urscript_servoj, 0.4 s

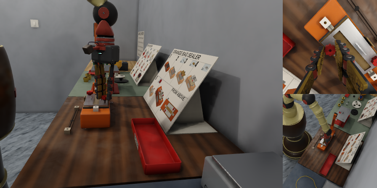R joints 28 20 40 92 0 27 -57, 492 -243 103, 0 0 -100, -48 88 0, 23. Torso joints 259. Base. Camera 242 -908 312, 50 82 -28, 86 -51 5
servoj([0.4870, 0.3565, 0.7049, 1.6071, 0.0054, 0.4734, -0.9957])
rq_move(210)
set_torso([0.259])
set_base([0.000, 0.000, 0.0000])

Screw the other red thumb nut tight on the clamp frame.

servoj([0.4859, 0.3713, 0.7115, 1.5998, 0.0055, 0.4587, -0.9945])
rq_move(221)
set_base([0.000, 0.000, 0.0001])
